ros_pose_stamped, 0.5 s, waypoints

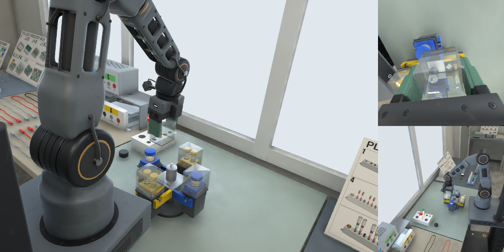R 389 -6 222, 2 12 -99, 98 -20 0, 61. Base. Camera -266 -369 591, 83 35 -43, 43 -90 9
pose: {position: {x: 0.3894, y: -0.0060, z: 0.2222}, orientation: {x: -0.772, y: -0.633, z: -0.046, w: 0.037}}
gripper: {position: 0.0614}
base: {forward: 0.0000, left: 0.0000, turn_left: 0.000}

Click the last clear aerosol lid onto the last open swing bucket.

pose: {position: {x: 0.3543, y: 0.0093, z: 0.2093}, orientation: {x: -0.772, y: -0.632, z: -0.046, w: 0.037}}
gripper: {position: 0.0514}
base: {forward: 0.0002, left: 0.0000, turn_left: 0.000}
